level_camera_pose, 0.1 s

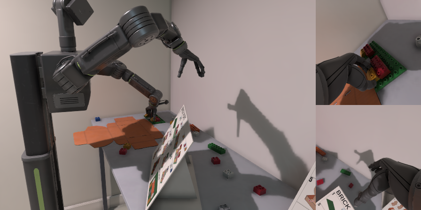R 140 161 1057, 0 100 0, 97 0 26, 81, tips 13 -10 103, 18 89 104, 3 90 105, -11 90 102, -24 88 86. L -37 537 1571, 0 100 0, 35 0 -94, 27, tips 12 -19 104, 20 -58 105, 6 -58 105, -8 -35 47, -18 -35 43. Base. Camera 570, 0 27 96, 100 0 0
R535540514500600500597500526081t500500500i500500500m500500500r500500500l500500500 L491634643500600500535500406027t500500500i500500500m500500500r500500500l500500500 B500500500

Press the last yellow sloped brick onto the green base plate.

L491635643500600500535500406012t501485496i499507498m500508497r500501501
